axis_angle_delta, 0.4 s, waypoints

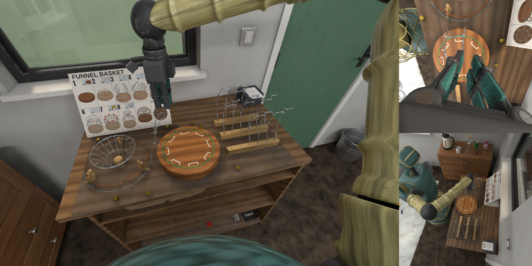R 630 31 1133, 0 0 -100, 97 -25 0, 17. Base. Head -9 44. Camera 131 -13 1459, 71 -11 -70, -16 -99 0

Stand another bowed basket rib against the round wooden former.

position: 1.7 -9.3 -0.1; rotation: -0.01 0.00 -1.00 25.3
base: 0.0 0.0 0.1
